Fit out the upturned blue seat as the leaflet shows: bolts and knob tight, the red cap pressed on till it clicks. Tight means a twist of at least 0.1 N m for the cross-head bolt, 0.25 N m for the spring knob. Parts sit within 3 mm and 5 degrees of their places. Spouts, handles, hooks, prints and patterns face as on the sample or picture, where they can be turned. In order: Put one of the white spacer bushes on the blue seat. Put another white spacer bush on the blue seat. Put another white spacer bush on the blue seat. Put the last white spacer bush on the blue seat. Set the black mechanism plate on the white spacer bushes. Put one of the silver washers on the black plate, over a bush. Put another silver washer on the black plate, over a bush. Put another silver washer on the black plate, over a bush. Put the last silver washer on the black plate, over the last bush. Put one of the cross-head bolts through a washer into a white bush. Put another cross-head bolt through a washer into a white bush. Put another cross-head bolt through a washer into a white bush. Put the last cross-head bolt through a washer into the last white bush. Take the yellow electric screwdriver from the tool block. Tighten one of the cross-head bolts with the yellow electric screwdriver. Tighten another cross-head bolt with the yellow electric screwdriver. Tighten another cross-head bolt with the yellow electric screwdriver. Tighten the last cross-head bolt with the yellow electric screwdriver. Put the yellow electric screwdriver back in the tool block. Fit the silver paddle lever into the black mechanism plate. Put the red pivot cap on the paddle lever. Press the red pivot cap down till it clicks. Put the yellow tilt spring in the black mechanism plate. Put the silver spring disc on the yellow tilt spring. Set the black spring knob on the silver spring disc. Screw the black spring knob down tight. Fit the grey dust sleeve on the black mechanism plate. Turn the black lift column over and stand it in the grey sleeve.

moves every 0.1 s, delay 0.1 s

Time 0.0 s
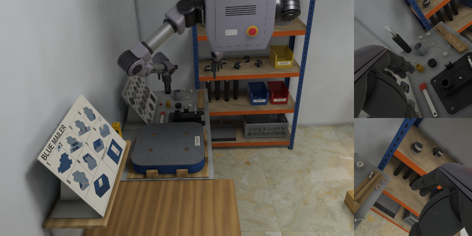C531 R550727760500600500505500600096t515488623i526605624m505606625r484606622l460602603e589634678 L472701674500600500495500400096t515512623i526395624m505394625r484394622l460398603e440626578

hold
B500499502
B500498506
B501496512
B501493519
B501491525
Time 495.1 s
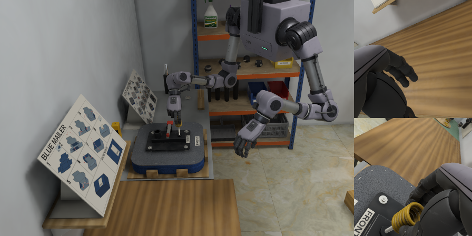C531 R486731619500600500494500400027t515525624i522567625m505568625r488543556l472540551e559694668 L558706517500600500589500545060t515491625i524415626m505415625r486415622l464415610e651687553

R500527500
R500524500
R500521500
R500514500
R500507500
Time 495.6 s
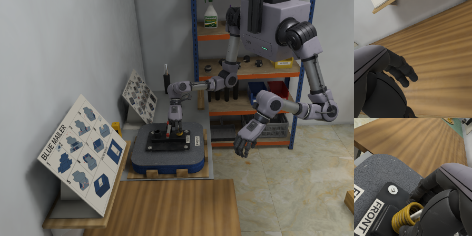C531 R486745619500600500494500400027t515525624i522567625m505568625r488543556l472540551e560695669 L558706517500600500589500545060t515491625i524415626m505415625r486415622l464415610e651687553

hold
hold
R500500500
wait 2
Rt502517495i499491497m500491497
Rt500499500i500499500m500499500
Ri500501500m500501500
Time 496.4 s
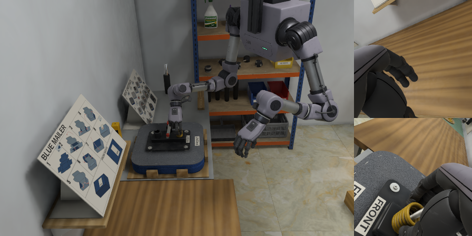C531 R486747620500600500494500400028t515524624i522567625m505568625r488543556l472540551e560695669 L558706517500600500589500545060t515491625i524415626m505415625r486415622l464415610e651687553

hold
Rt500501500i500501500m500501500
Rt500500499i500501500m500501500
Rt500496500i501505500m500505500
Rt500493500i501509500m500509500r500498504l500499504
Rt500493500i501509500r500499505l501497505
Rr500499505l501498506
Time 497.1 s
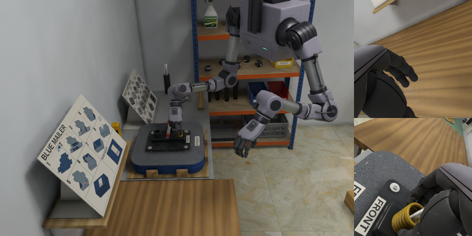C531 R486747619500600500494500400040t515519624i523573625m505574625r488542557l472540551e560695669 L558706517500600500589500545060t515491625i524415626m505415625r486415622l464415610e651687553

Rt500499500i500502500r500499506l500499505
hold
Rl500500502
Rr500500502
Rr500500501
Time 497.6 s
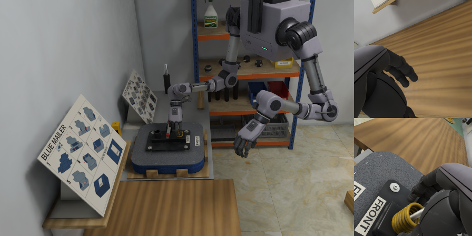C531 R486747619500600500494500400048t514515624i523578625m505579626r489540566l473538559e560695669 L558706517500600500589500545060t515491625i524415626m505415625r486415622l464415610e651687553

hold
R500497500
R500492500
R500484500
R500476500
R499467502500501500500
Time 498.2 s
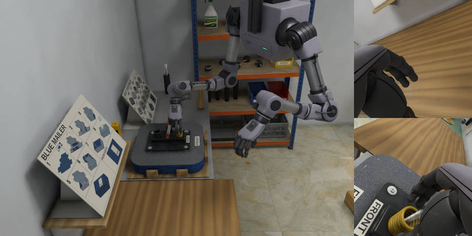C531 R486743619500600500494500400048t515515624i523578625m505579626r489540566l473538559e560695669 L558706517500600500589500545060t515491625i524415626m505415625r486415622l464415610e651687553

R499459507500503500500
R497461516500508500500
R496471526500514500500
R495482533500517500500
R495493534499518500500
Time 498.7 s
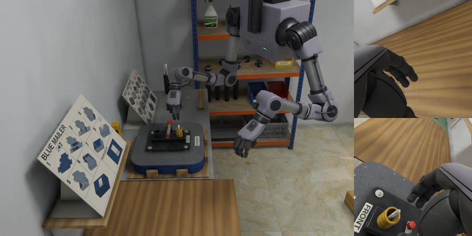C531 R485723628499600500479500402048t515515624i523578625m505579626r489540566l473538559e561695675 L558706516500600500589500545060t515491625i524415626m505415625r486415622l464415610e651687553

R494499534499518500500
R494501535500518500500
R494500535500518501500
R495500534500519501500
R495500534500519500500
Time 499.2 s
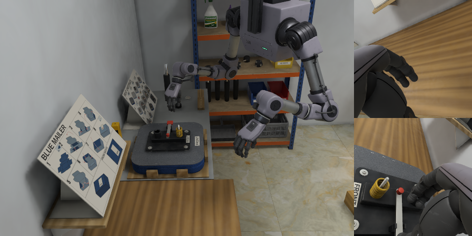C531 R482723647499600500447499415048t515515624i523578625m505579626r489540566l473538559e565694698 L558706517500600501589500545060t515491625i524415626m505415625r486415622l464415610e651687553

R495501534500518500500
R494500535500518501500
R495501535500518501500
R495500532500517501500
R495500529500516501500
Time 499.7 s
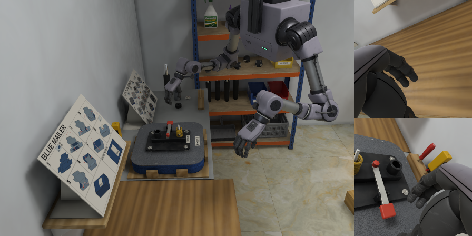C531 R480723664498600500424498435048t514515624i523578625m505579626r489540566l473538559e569686719 L558706517500600501589500545060t515491625i524415626m505415625r486415622l464415610e651687553

R496500525500514501500
R497501520500511500500
R498500513500507500500
R499500506
hold
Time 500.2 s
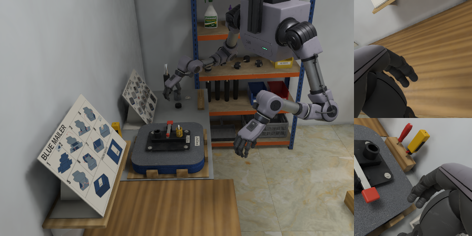C531 R479723676497600500411497455048t515515624i523578625m505579626r489540566l473538559e570679731 L558706517500600501589500545060t515491625i524415626m505415625r486415622l464415610e651687553

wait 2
Rt500499500i500501500m500499499
Rt501494501i501508501m500489495
Rt500484501i501517501m500474480
Rt500477499i502519500m500468462
Rt500479498i502518498m500478458
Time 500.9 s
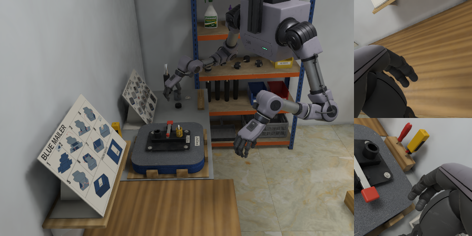C531 R479723676497600500411497454053t515509625i524587626m505566618r489540566l473538559e570678732 L558706517500600500589500545060t515491625i524415626m505415625r486415622l464415610e651687553

Rm500491471
Rm500499488
Rm500500495
Rm500500498
B500500499
B498494490
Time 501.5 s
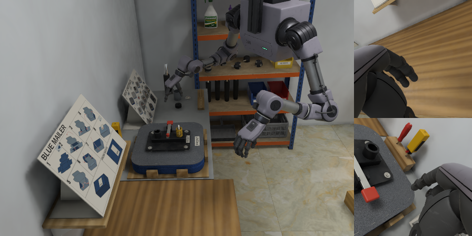C531 R479723676497600500411497454071t515488623i526605625m505544575r489540566l473538559e570678732 L558706517500600500589500545060t515491625i524415626m505415625r486415622l464415610e651687553

B493483473
B487472455
B482464443
B481462439
B482465443
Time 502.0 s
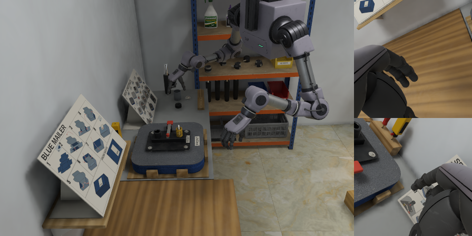C531 R484723702497600501406498465071t515488623i526605625m505544574r489540566l473538559e582678747 L544706535500600500594500534060t515491625i524415626m505415625r486415622l464415610e641687560

B486473455
B492483471
hold
hold
hold
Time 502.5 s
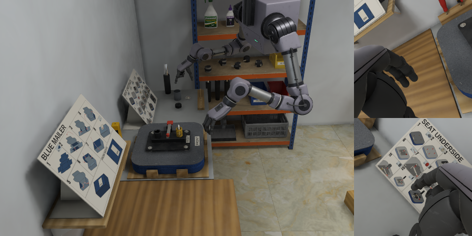C531 R496723734497600501402497479071t515488623i526605625m505544574r489540566l473538559e598678764 L531706560500600500598500520060t515491625i524415626m505415625r486415622l464415610e630688570

R500500500
hold
hold
hold
hold
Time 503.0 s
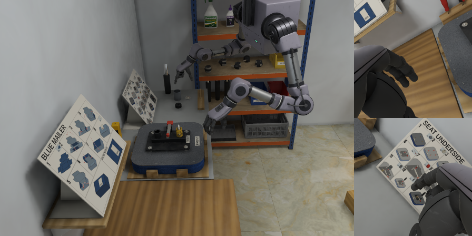C531 R495723733497600501402497479071t515488623i526605625m505544574r489540566l473538559e598678763 L531706558500600500598500521060t515491625i524415626m505415625r486415622l464415610e630687569

hold
hold
R501500507500504500500t500507501i499494501
R502500516500508500500t500510501i499490501
R503500524500512500500t500512501i499488501
R503500528500515501500t500511498i499489498
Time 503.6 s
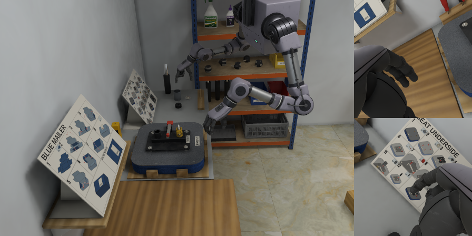C531 R496723737497600501401497487059t515496624i525596626m505544574r489540566l473538559e598676766 L531706558500600500598500521060t515491625i524415626m505415625r486415622l464415610e630687569

R503502531500516501500t500511493i499490493
R504504534500517500500t500511488i499490489
R504510536500518500500t500510486i499491486
R504518535500519501500t500510491i499491491
R504528533500518501500t500505498i500497499
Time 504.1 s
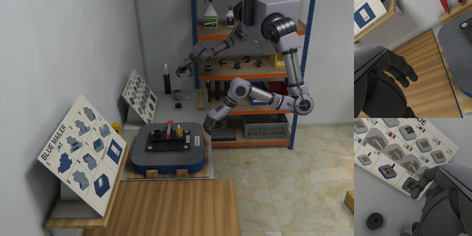C531 R498726755497600501402497518032t515514611i524578612m505544574r489540566l473538559e600664778 L531706558500600501598500521060t515491625i524415626m505415625r486415622l464415610e630687569

R504537534500518501500t501505499i500495499m500500499r500500499
R503540532500517501500t500503499i500501499m500499500r500499500
R503543531501517500500t500501499i500499498m500499500
R503544530501517500500t500502499i500498499m500500501r500500501
R503544529500516501500t500505499i499492498m500501499r500501499
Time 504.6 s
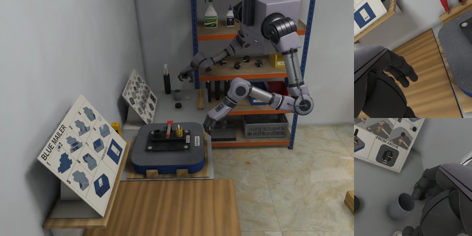C531 R501746773497600502413496549024t516520609i523575610m505543574r489539566l473538559e602672769 L531706558500600500598500521060t515491625i524415626m505415625r486415622l464415610e630687570

R503543529500515501500t501513496i499486495m500500497r500500497l500500498
R502540528501515501500t500499500i500499500m500501500r500500501l500500501
R502534523501513500500t500496501m500500501r500500501l500500501
R502527518501510500500
R501520514500508500500i500503501
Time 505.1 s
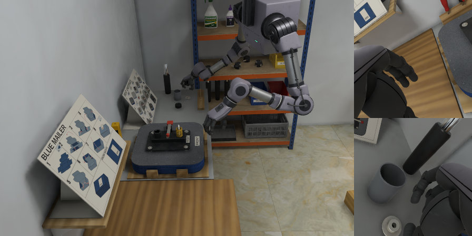C531 R503767787497600503428496570019t516522608i523570609m505544574r489540566l473538560e595682758 L531706558500600500598500521060t515491625i524415626m505415625r486415622l464415610e630687570

R500513508500505501500
R500506504
hold
hold
hold
R499506499t500502500i500499500
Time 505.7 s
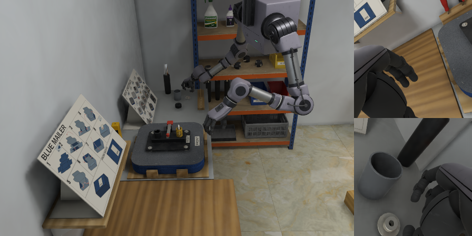C531 R503772790496600504433495574021t516521609i523572610m505544574r489540566l473538560e591685755 L531706558500600500598500521060t515491625i524415626m505415625r486415622l464415610e630687570

R498512498500501499500t500505499i500496499m500500499r500500499l500500499
R497518496t500501500i500499500m500500501r500500501l500500499
R497521497t500504499i500496499m500500499r500500499
R498522498t500499500i500501500m500500501r500500501l500500501
R499520499l500500501
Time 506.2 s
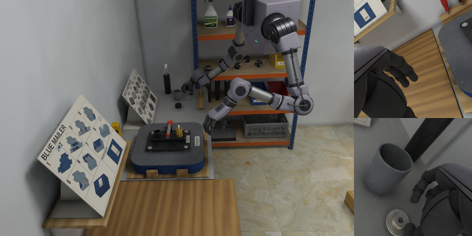C531 R502779789497600503434496575017t516524608i523569609m505544574r489540566l473538559e585687750 L531706558500600500598500521060t515491625i524415626m505415625r486415622l464415610e630687570

R499513499i500502501
R500507500
R500503501
hold
R500500500
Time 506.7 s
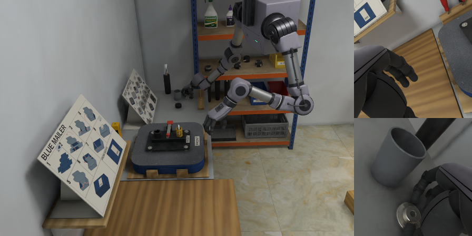C531 R502785789497600504434496575019t516523608i523570610m505544575r489540566l473538560e579689746 L531706558500600500598500521060t515491625i524415626m505415625r486415622l464415610e630687570

hold
Rt500502500i500498500
Rt500505500i500495500
hold
Ri500495500
Ri500495500
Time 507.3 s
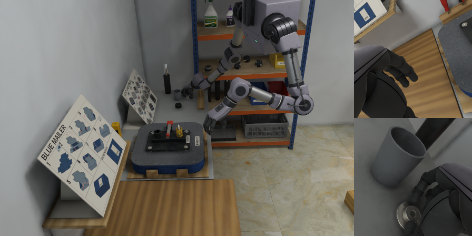C531 R502785789497600504434495575012t516527608i523566610m505544575r489540566l473538560e579689746 L531706558500600500598500521060t515491625i524415626m505415625r486415622l464415610e630687570

Ri500495500
Rt500502500i500499500
Rt501505498i500494497m500500498r500500498l500500499
Rt501512495i499488493m500500497r500500497l500500497
Rt502518492i499482489m500500497
Rt502517492m500500497r500500497
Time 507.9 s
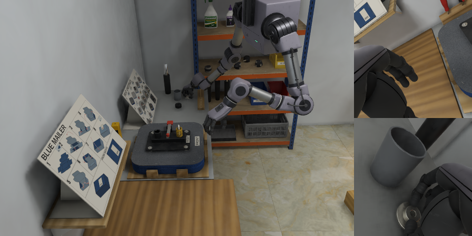C531 R502785789497600504434495575009t516529608i522562610m505544573r489540565l473538559e579689746 L531706558500600500598500521060t515491625i524415626m505415625r486415622l464415610e630687570

Rt503519491i499481488m500500497r500500497l500500498
Rm500500497l500500498
Rm500500497r500500497l500500498
Rm500500497l500500498
R500499500
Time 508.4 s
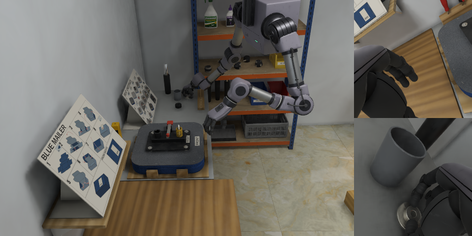C531 R502785789497600503434495575008t515530608i522561610m505544568r489540561l473538555e579689746 L531706558500600500598500521060t515491625i524415626m505415625r486415622l464415610e630687570

R500494500m500500497r500501497l500501498
R500487500
R500479500
R500472497t503519491m500501498r500501499l500501498
R499464491
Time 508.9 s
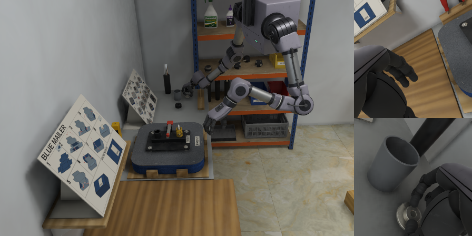C531 R501780789497600504434495575008t515529608i522561610m505544565r488541557l473539553e584688749 L531706558500600500598500521060t515491625i524415626m505415625r486415622l464415610e630687570

R499459487
R499456484
R499455484
R498453484
R498454485
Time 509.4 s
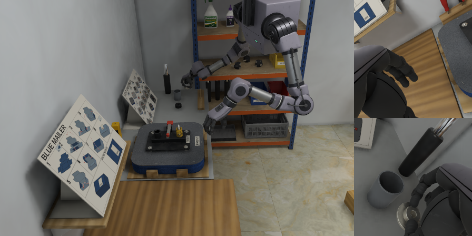C531 R501758782497600504434495575008t515529608i522561610m505545563r488542556l472539551e596682758 L531706558500600500598500521060t515491625i524415626m505415625r486415622l464415610e630687569

R498454484
R498455483
R497456480
R497461475500500500500
R497476469
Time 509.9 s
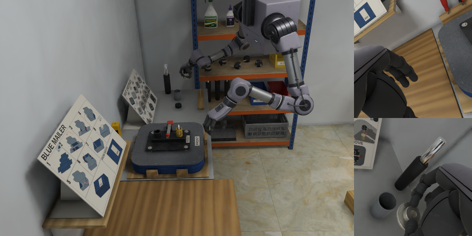C531 R500734773497600504433495574008t515529608i522561610m505545563r488542556l472539551e598674768 L531706558500600500598500521060t515491625i524415626m505415625r486415622l464415610e630687569

R497490465
R497497467
R497499476
R498500488
R500500496
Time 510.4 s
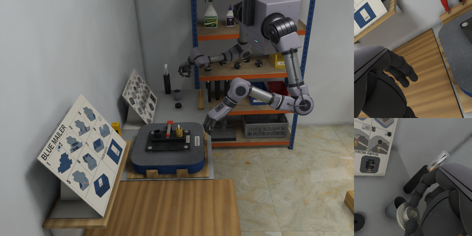C531 R498727757497600504434495575008t515529608i522561610m505545563r488542556l472539551e597685753 L531706558500600500598500521060t515491625i524415626m505415625r486415622l464415610e630687570

hold
R500500500
B500501501
B501506508
B502515521
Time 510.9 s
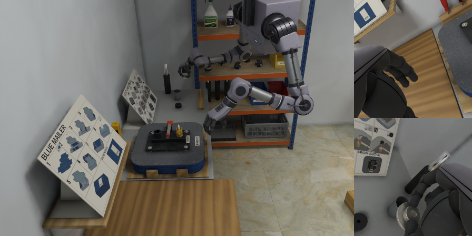C531 R498727756497600504433495574008t515529608i522561610m505545563r488542556l472539551e597686751 L531706558500600500598500521060t515491625i524415626m505415625r486415622l464415610e630687569

B503526535
B503536548
B503544560
B504550568
B504553573
